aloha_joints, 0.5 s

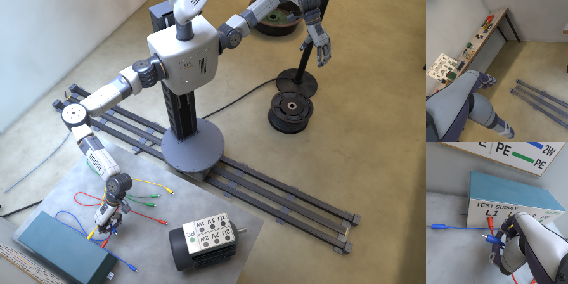R joints 98 81 -111 89 -131 73 -65, 518 -646 79, 27 -3 -96, -1 -100 3, 2, tips 18 34 106, 19 57 108, 7 45 62, -10 43 56, -22 42 51. L joints 13 109 20 111 105 -79 27, 429 401 388, 0 0 -100, -100 0 0, 96, tips 15 12 123, 21 -106 124, 4 -106 125, -13 -107 122, -28 -104 102. Torso joints 631. Base. Camera 1029 -493 1289, -44 29 -85, 55 83 -1
[0.228, 1.907, 0.356, 1.944, 1.829, -1.385, 0.477, 1.00, 0.015, 0.012, 0.123, 0.021, -0.106, 0.124, 0.004, -0.106, 0.125, -0.013, -0.107, 0.122, -0.028, -0.104, 0.102, 1.708, 1.417, -1.942, 1.556, -2.289, 1.266, -1.136, 0.02, 0.018, 0.034, 0.106, 0.019, 0.057, 0.108, 0.007, 0.045, 0.062, -0.010, 0.043, 0.056, -0.022, 0.042, 0.051, 0.631, 0.000, 0.000, 0.000]

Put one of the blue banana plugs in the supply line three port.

[0.227, 1.907, 0.356, 1.944, 1.829, -1.385, 0.477, 1.00, 0.015, 0.012, 0.123, 0.021, -0.106, 0.124, 0.004, -0.106, 0.125, -0.013, -0.107, 0.122, -0.028, -0.104, 0.102, 1.694, 1.422, -1.912, 1.523, -2.257, 1.505, -0.874, 0.00, 0.019, 0.042, 0.102, 0.020, 0.050, 0.104, 0.007, 0.045, 0.063, -0.010, 0.043, 0.056, -0.022, 0.041, 0.052, 0.631, 0.000, 0.000, 0.000]
